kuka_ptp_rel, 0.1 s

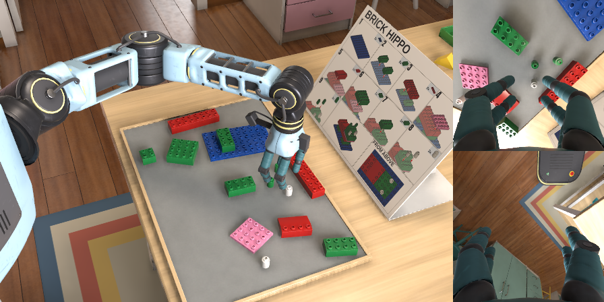R joints -14 132 28 98 132 -92 -66, 412 -322 347, 0 0 -100, 0 100 0, 112, tips 19 -66 131, 19 66 131, -19 66 131, -19 -66 131. L joints 38 74 -37 88 -102 93 84, 437 479 82, 0 -1 -100, 24 97 -1, 42, tips 19 29 131, 19 -29 131, -19 -29 131, -19 29 131. Torso joints 580. Base. Camera 584 -305 913, -23 68 -70, 94 33 0

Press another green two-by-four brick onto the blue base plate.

R: PTP_REL {A1 0.04, A2 0.02, A3 0.02, A4 -0.02, A5 0.03, A6 -0.06, A7 0.00}
L: PTP_REL {A1 3.85, A2 -5.32, A3 -1.38, A4 -4.36, A5 -3.22, A6 1.56, A7 5.83}
L: GRIP(41.9)
